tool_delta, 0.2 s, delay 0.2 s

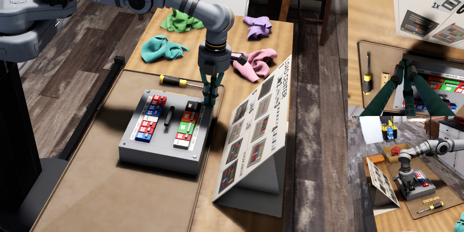R 146 917 1165, 0 100 0, 65 0 -76, 10. Base. Camera 1837, 2 65 76, 100 -3 0

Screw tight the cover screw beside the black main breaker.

R499501500500500609497 B500500500
